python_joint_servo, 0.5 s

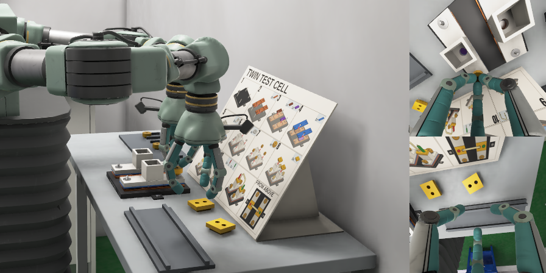R joints 110 70 -111 116 -117 103 -40, 411 -380 100, 0 1 -100, -61 -79 -1, 55, tips 0 -35 146, 31 17 147, -31 18 147. L joints 84 -5 -84 82 -137 118 135, 447 -125 69, 0 0 -100, 3 100 0, 6, tips 0 11 147, 10 -5 147, -10 -6 147. Torso joints 340. Base. Camera 10 -1537 535, 32 91 -27, 95 -32 4
right.servo_j([1.927, 1.220, -1.934, 2.018, -2.037, 1.796, -0.698])
right.gripper.move(0.055)
right.move_thumb(0.000, -0.035, 0.146)
right.move_index(0.031, 0.017, 0.147)
right.move_middle(-0.031, 0.018, 0.147)
left.servo_j([1.471, -0.096, -1.458, 1.438, -2.386, 2.068, 2.362])
left.gripper.move(0.006)
left.move_thumb(0.000, 0.011, 0.147)
left.move_index(0.010, -0.005, 0.147)
left.move_middle(-0.010, -0.006, 0.147)
torso.move(0.340)
base.move(0.000, 0.000, 0.000)

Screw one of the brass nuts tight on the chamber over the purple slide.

right.servo_j([1.928, 1.218, -1.934, 2.012, -2.035, 1.798, -0.703])
right.move_thumb(0.000, -0.035, 0.147)
right.move_index(0.030, 0.017, 0.147)
left.servo_j([1.502, -0.093, -1.528, 1.433, -2.292, 1.969, 1.945])
left.move_thumb(0.000, 0.012, 0.147)
left.move_middle(-0.010, -0.006, 0.148)
torso.move(0.339)
